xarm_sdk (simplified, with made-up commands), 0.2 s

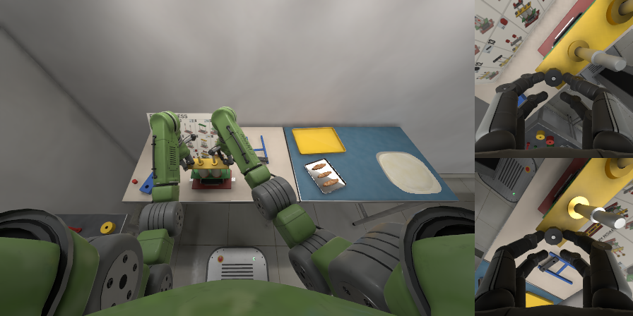R 529 42 1039, 0 0 -100, 74 67 0, 27, tips 18 -21 146, 18 21 147, -18 18 146, -18 -18 146. L 506 242 1039, 0 -1 -100, -74 -67 0, 26, tips 18 21 146, 18 -22 147, -18 -17 146, -18 19 146. Base. Camera 105 1 1673, 56 0 -83, -1 -100 0
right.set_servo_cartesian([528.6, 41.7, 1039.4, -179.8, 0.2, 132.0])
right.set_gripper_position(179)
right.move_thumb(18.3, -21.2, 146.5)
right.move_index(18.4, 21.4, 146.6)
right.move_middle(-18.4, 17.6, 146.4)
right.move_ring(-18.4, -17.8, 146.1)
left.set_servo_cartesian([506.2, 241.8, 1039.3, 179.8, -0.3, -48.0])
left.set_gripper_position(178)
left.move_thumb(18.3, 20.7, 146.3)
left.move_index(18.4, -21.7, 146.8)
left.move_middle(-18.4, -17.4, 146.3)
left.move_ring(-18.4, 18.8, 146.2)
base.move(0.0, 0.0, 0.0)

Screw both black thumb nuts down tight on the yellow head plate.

right.set_servo_cartesian([521.8, 37.8, 1038.7, -179.7, 0.2, 103.0])
right.set_gripper_position(57)
right.move_thumb(18.3, -13.2, 143.5)
right.move_index(18.4, 8.4, 141.6)
right.move_middle(-18.4, 5.6, 141.4)
right.move_ring(-18.4, -4.9, 141.0)
left.set_servo_cartesian([513.4, 245.7, 1039.3, 179.7, -0.3, -77.0])
left.set_gripper_position(57)
left.move_thumb(18.3, 12.7, 143.3)
left.move_index(18.4, -8.7, 141.8)
left.move_middle(-18.4, -5.4, 141.3)
left.move_ring(-18.4, 6.8, 141.2)
base.move(-0.1, 0.0, 0.0)
